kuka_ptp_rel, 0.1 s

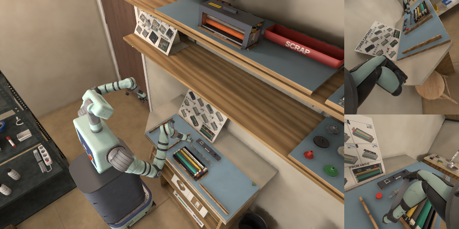R joints 34 15 -9 118 37 -140 139, 533 -239 139, 47 18 -87, 37 -93 0, 81, tips 13 -18 100, 18 94 101, 3 93 103. L joints 45 66 -26 103 112 -81 4, 505 258 150, 0 0 -100, -57 82 0, 0, tips 18 -37 68, 14 -40 105, 5 -36 63. Torso joints 247. Base. Camera -92 -921 1418, 40 53 -74, 78 -63 -3

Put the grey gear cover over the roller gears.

R: PTP_REL {A1 -1.02, A2 2.58, A3 0.02, A4 1.70, A5 2.88, A6 2.49, A7 -2.64}
L: PTP_REL {A1 0.07, A2 0.05, A3 0.01, A4 0.05, A5 0.05, A6 -0.04, A7 0.08}
